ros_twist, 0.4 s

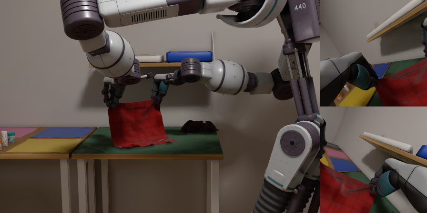R 678 -65 937, 47 1 -88, 87 -20 46, 0, tips 20 48 154, 31 61 155, 6 62 155. L 712 159 945, 43 -17 -89, -89 11 -45, 0, tips 22 -48 154, 30 -66 156, 6 -60 154. Base. Camera -784 1398 1202, 69 -71 -14, -72 -70 -1

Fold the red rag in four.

right_twist: {linear: {x: 0.018, y: 0.000, z: -0.005}, angular: {x: -0.01, y: -0.02, z: -0.01}}
right_gripper: {position: 0.000}
right_thumb: {thumb_x: 0.000, thumb_y: 0.000, thumb_z: 0.000}
right_index: {index_x: 0.000, index_y: 0.000, index_z: 0.000}
right_middle: {middle_x: 0.000, middle_y: 0.000, middle_z: 0.000}
left_twist: {linear: {x: 0.017, y: 0.001, z: -0.004}, angular: {x: 0.00, y: -0.02, z: 0.00}}
left_gripper: {position: 0.000}
left_thumb: {thumb_x: 0.000, thumb_y: 0.000, thumb_z: 0.000}
left_index: {index_x: 0.000, index_y: 0.000, index_z: 0.000}
left_middle: {middle_x: 0.000, middle_y: 0.000, middle_z: 0.000}
cmd_vel: {linear: {x: 0.000, y: 0.000}, angular: {z: 0.000}}
